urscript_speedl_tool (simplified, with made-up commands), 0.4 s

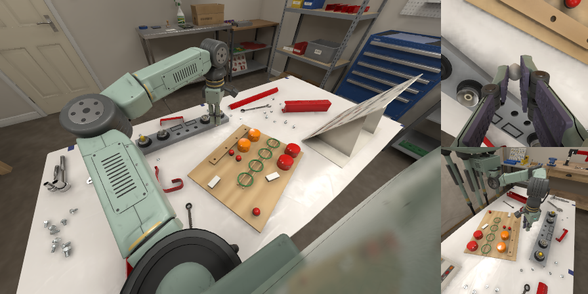R -19 386 514, 1 100 -1, -22 -1 -98, 13. Base. Head -29 48. Camera 505, 0 74 67, 100 0 0

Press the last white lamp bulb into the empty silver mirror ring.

speedl(in_tool([-0.070, -0.081, 0.000, 0.02, -0.01, -0.68]), a=5)
rq_move(254)
set_base([0.000, 0.000, 0.000])
set_head([0.00, 0.00])
